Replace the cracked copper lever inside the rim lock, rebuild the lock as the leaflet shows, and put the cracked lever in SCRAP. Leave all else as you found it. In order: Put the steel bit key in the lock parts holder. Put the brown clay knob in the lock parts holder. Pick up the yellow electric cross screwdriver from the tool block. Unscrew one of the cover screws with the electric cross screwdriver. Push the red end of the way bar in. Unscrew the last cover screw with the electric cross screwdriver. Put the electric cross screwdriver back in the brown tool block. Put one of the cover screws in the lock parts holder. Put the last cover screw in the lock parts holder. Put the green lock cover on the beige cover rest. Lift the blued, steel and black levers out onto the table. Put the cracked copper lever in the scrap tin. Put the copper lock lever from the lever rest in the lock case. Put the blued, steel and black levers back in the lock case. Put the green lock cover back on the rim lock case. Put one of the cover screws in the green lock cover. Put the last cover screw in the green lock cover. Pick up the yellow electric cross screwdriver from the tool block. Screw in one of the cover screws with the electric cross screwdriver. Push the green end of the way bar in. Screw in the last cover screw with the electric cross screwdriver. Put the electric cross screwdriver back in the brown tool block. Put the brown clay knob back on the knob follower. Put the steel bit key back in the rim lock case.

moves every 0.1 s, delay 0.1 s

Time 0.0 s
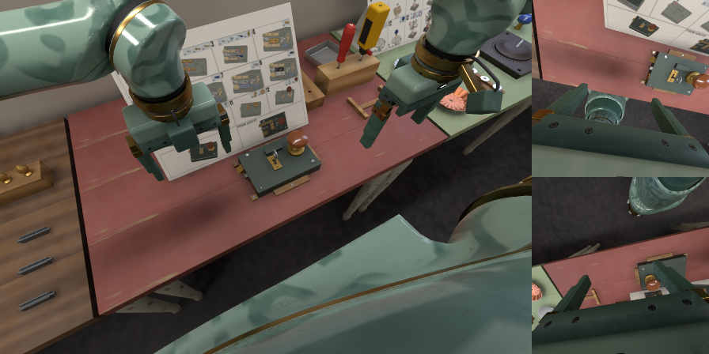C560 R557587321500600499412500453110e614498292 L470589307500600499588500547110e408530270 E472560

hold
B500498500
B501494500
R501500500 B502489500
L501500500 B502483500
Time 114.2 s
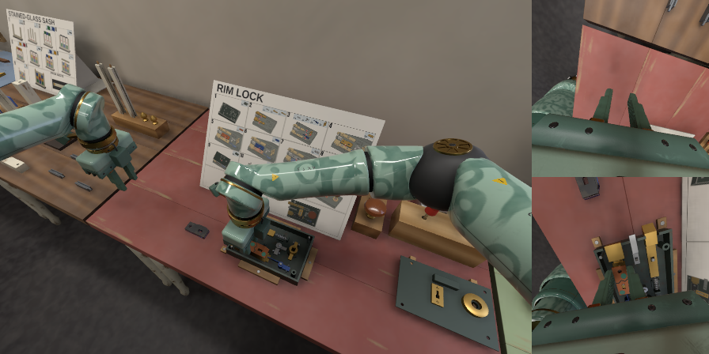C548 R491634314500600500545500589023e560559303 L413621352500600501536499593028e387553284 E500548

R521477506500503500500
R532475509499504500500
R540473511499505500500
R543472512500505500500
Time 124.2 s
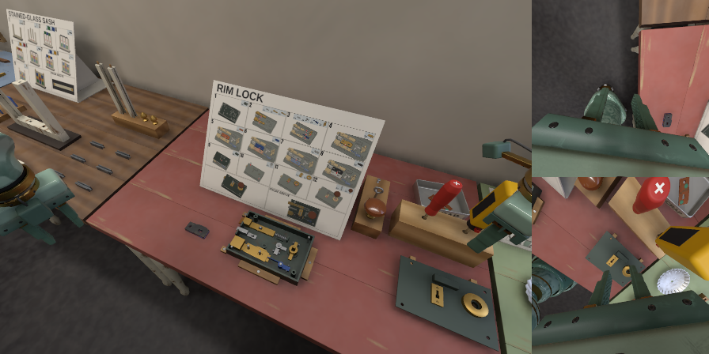C548 R593601298500600500586500552032e637540241 L400612312500600500567500574042e364544249 E500548

B503512485
B505520474
B507528463
B510535453
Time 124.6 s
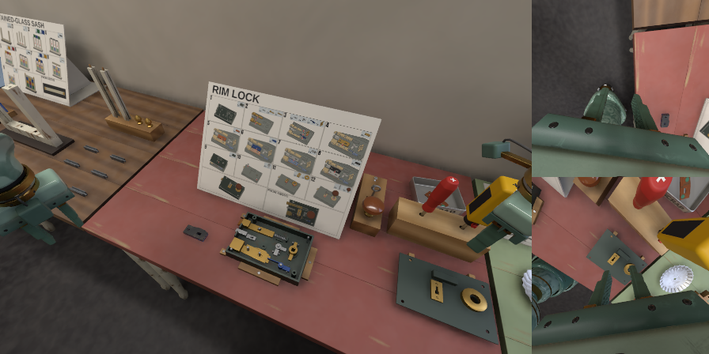C548 R593601299500600500586500551032e636540239 L400612312500600500567500574042e363544252 E500548

B512542444
B514548436
B516553430
B517556425
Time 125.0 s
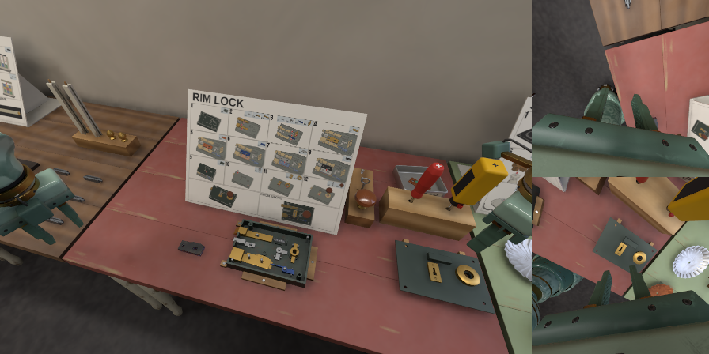C548 R593601299500600500586500551032e637540241 L400612312500600500567500574042e364544250 E500548

B518559421
L500500500 B518560419
B519560419
B518559421
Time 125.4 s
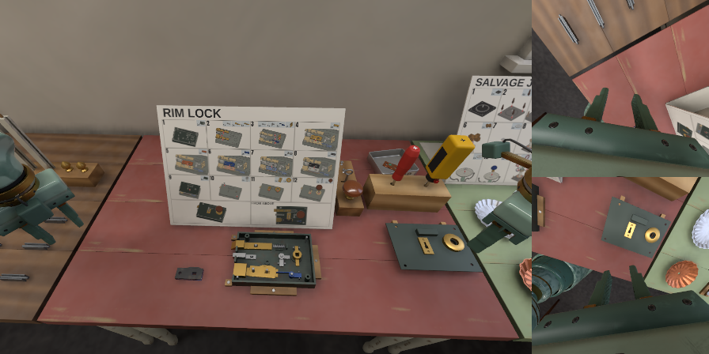C548 R593601299500600500586500551032e635540238 L400612312500600500567500574042e362544254 E500548

B517557424
B516554429
B515549435
B513543442
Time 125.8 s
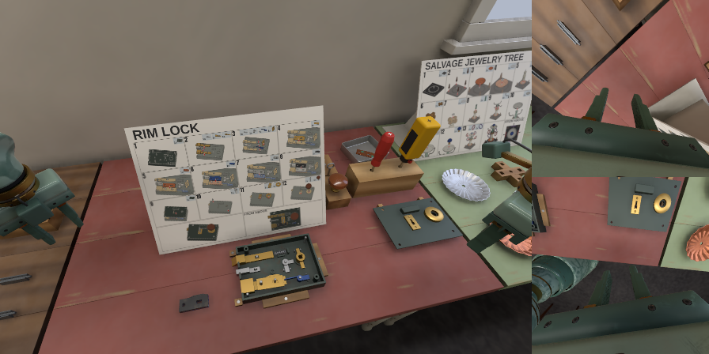C548 R594601299500600500586500551032e636540238 L400612312500600500567500574042e363544253 E500548

B510537451
B508530461
B506522471
B503514482
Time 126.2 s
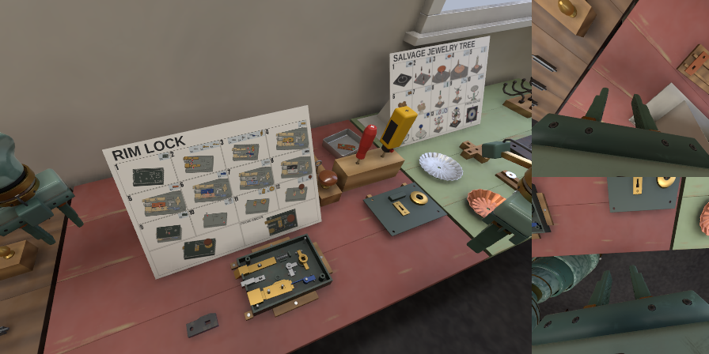C548 R594600299500600500586500551032e637540240 L400612312500600500567500574042e364544251 E500548

hold
hold
hold
hold
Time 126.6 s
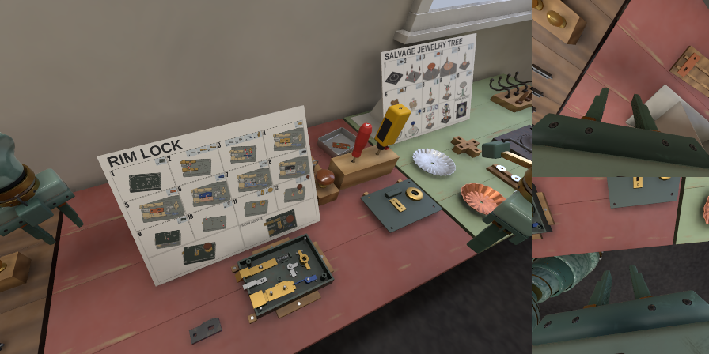C548 R593601299500600500586500551032e637540241 L400612312500600500567500574042e364544250 E500548

hold
hold
hold
hold
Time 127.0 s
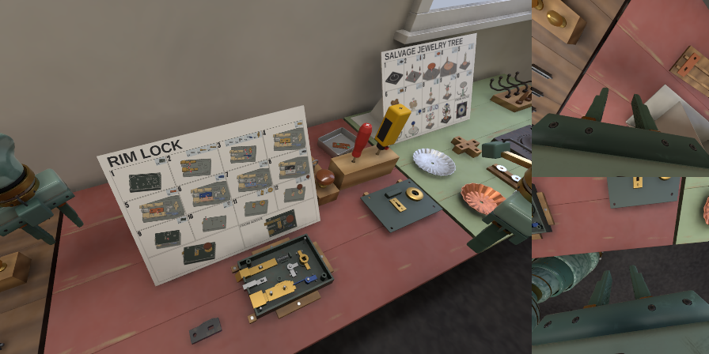C548 R593601299500600500586500551032e637540241 L400612312500600500567500574042e364544249 E500548

L500500501
L499502506500501500500
L498505513500502500500
L495510525500504500500
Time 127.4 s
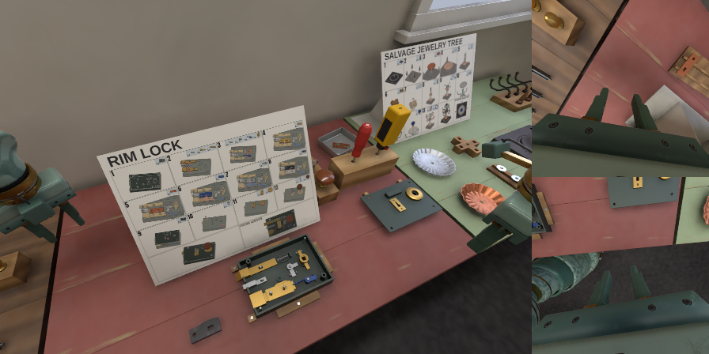C548 R593601299500600500586500551032e637540241 L399613314500600500568500573042e365544250 E500548

L494514536500506500500
L493516542500507500500
L493517544500507500500
L496517543500507500500
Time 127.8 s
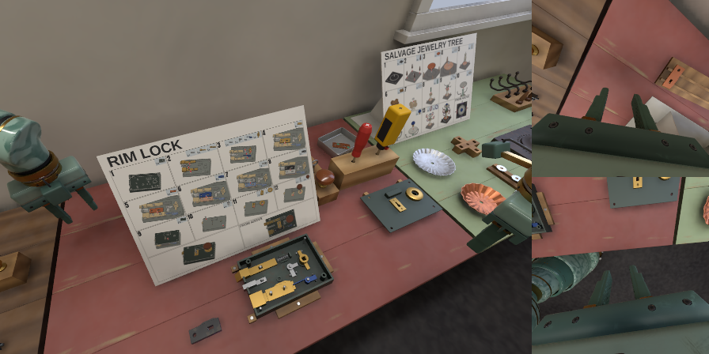C548 R593601298500600500586500551032e637540241 L397620331500600499575500566042e371549265 E500548

L500516541501507501500
L507515539501507501500
L513513535501507500500
L518512532501507500500
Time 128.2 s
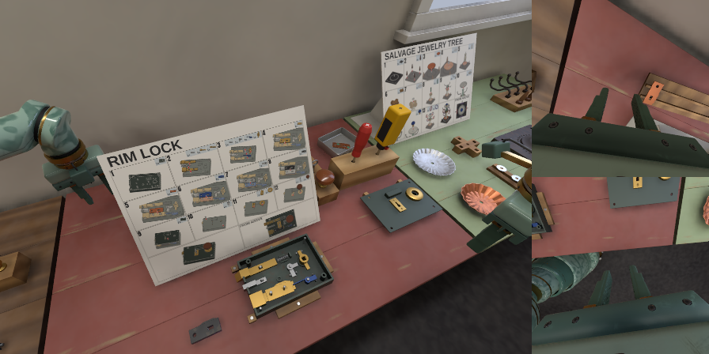C548 R593601298500600500586500551032e637540241 L399626348501600499581500558042e383553280 E500548

L521511527501506501500
L523509520501505501500
L523507514501504500500
L518505509
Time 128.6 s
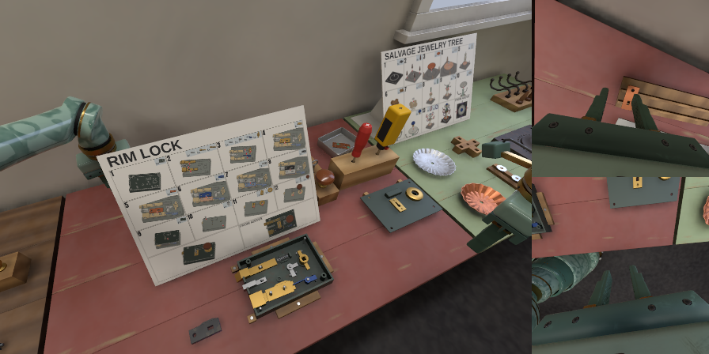C548 R593601298500600500586500551032e637540241 L407630356500600500585500553042e391555287 E500548

L512503505500501500500
L506501502
hold
hold
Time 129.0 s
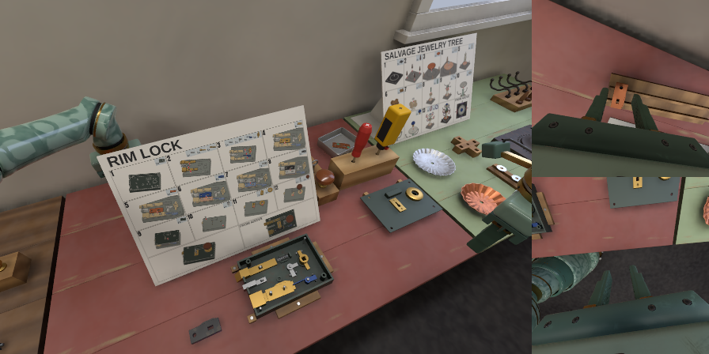C548 R593601298500600500586500551032e637540241 L412632358500600499586500551042e396557290 E500548

hold
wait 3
L500504500501500500487
L500508500
L500512500
